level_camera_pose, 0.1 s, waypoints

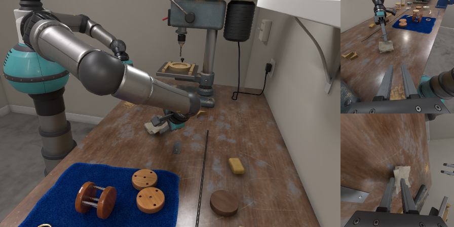R -14 437 725, -34 72 61, -37 -70 62, 18. L -163 365 915, 30 61 -73, -92 -1 -39, 22. Camera 466, 2 46 89, 100 -4 0
R496609431466572561463430562018 L459591479530561427408499461022

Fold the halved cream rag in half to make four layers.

R498604430469579554460438568044 L459591479530562428408499461022
